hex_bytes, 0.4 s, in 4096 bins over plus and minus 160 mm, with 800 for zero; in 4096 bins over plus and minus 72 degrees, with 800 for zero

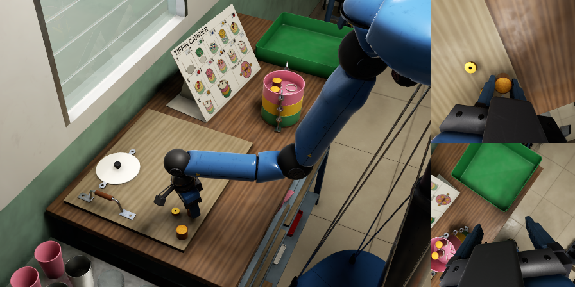R 512 974 1710, -13 91 40, 95 0 31, 94. L -68 1218 1017, 15 99 8, 48 0 -87, 35. Base. Camera 2122, 0 68 73, 100 0 0

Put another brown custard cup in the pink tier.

800800800800800800000BB95B16B98038007F0A93800800800
